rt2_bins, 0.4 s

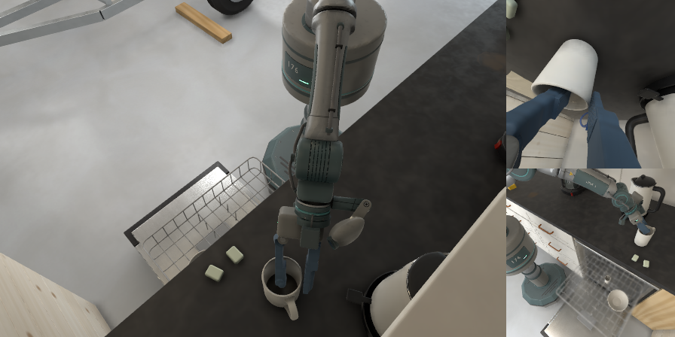R 725 532 1025, 52 40 -75, -61 79 -1, 33. Camera 902 640 1738, -34 -44 -83, -73 68 -6

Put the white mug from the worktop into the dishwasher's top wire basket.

0 130 128 124 128 128 128 162
